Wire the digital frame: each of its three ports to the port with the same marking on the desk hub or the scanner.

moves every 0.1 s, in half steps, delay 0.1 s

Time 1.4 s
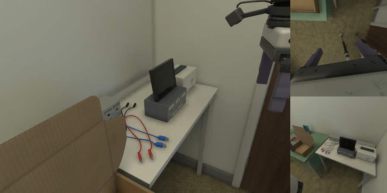C527 R561544336500600499532501595110e628513282

hold
B504502500
B515508500
B528515500
B540521499
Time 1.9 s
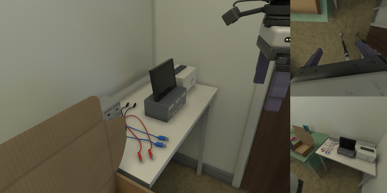C527 R557544335499600499532501595110e626513282

B547525499
B548526500
B544524500
B535519500
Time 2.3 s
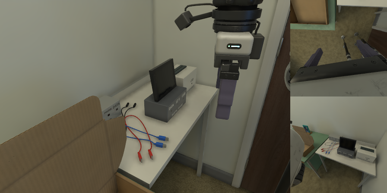C527 R534544332500600499533501595110e604513278

B523512499
B509504500
hold
hold
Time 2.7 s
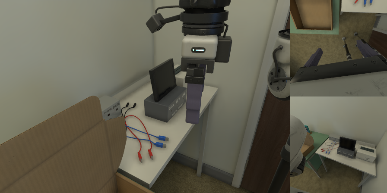C527 R524545330500600499533501595110e591513277

hold
hold
hold
hold
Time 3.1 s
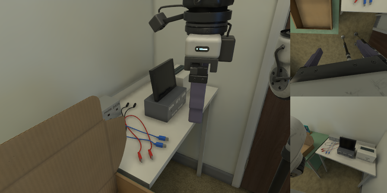C527 R525544331500600499533501595110e592513277

hold
R500502503
R500504510504500499500
R501506520509498498500e499502498
R500510528514496499500e500502500
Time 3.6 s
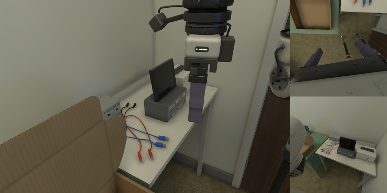C527 R525545331500600501533499595110e592513277

R500512538519494498500e497504500
R500512551523494497500e493506498
R502512563528492493500e492506496
R505512570532488492500e493508498
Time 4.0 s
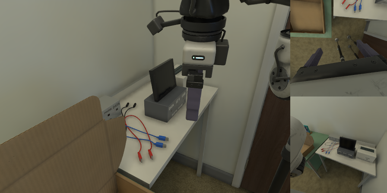C527 R525547340502599514529486595110e591514276

R507508579537486488500e492512496
R508502586541482484500e489512496
R509494593543478480500e488514494
R510486598548474477500e487514497
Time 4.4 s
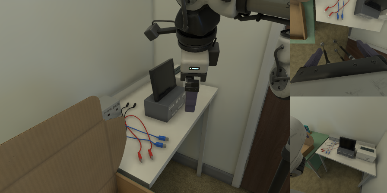C527 R527549357508591540516459590110e589516276

R508478599550472470500e486516496
R504466597551468464500e485518494
R499458594553462457500e486520496
R490450586554458449500e486520496
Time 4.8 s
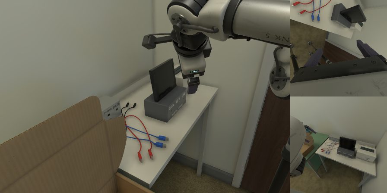C527 R529544378514569571486430570110e586518275

R478446577553456442500e483522495
R466448566551454436500e483518498
R453452553549452427500e483522495
R439464539547450418500e482524497
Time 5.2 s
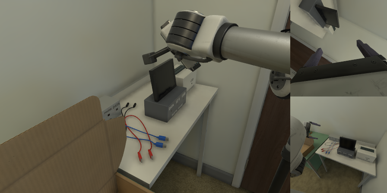C527 R525533396508531595437428529110e582522275

R428482525545448412500e482526497
R420506513540448406500e482526497
R417532503538448400500e480524498
R423556498534448395500
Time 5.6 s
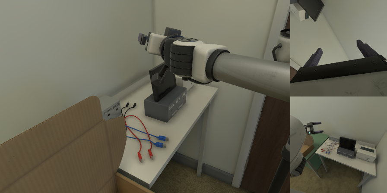C527 R510529402480503598403482481110e578527274

R438560503531454395500
R457546520532462400500
R475538533532466402500
R493542539530468404500
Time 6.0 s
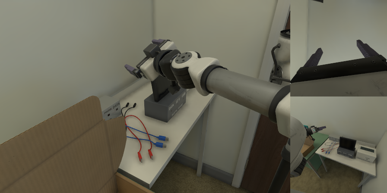C527 R496540404452508587432559457110e570533275

R502552537528468401500e425540525
R503562529524468403500e433514531
R501566520521466408500e445496527
R499566514516464412500e447490530
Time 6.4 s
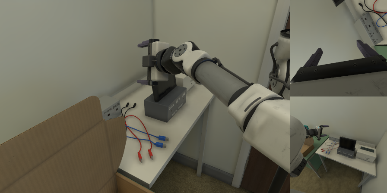C527 R495551412446531579502594465110e554541280

R499568506512460416500e453486528
R502572499507456420500e457480530
R507572492504452422500e461478529
R510568487501448428500e464474529
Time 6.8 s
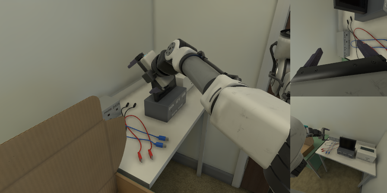C527 R495566414453557568566573484110e544538286

R512564483497446433500e467474529
R515560480494446438500e468474531
R514554476490446446500e471472528
R514548473487446452500e473472530
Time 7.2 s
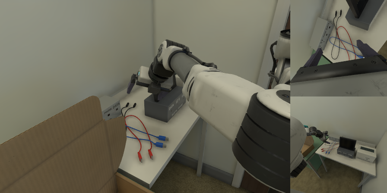C527 R498580411466579550594530517110e537533293

R515540470486446457500e477476526
R515534470487448462500e483474524
R516528472486450467500
R514522473485454471500
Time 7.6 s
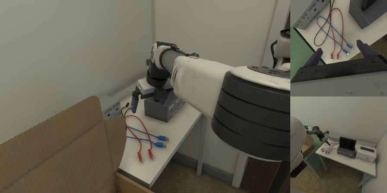C527 R501590404479593530585502553110e532528298

R514518476484458474500
R512514477484460480500
R512510480485464484500
R512506483487468487500
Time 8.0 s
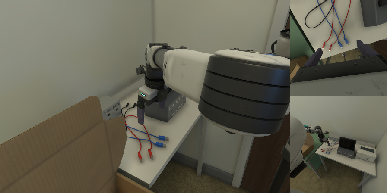C527 R504594399490599514563495578110e529524303

R510506484488472489500
R507504487490478490500
R507502492491482492500
R505500493493486495500
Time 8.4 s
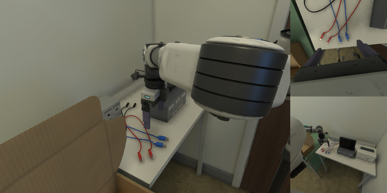C527 R506596395497600504544498590110e527522306

R503500495497492497500
R502500496499496498500
hold
hold
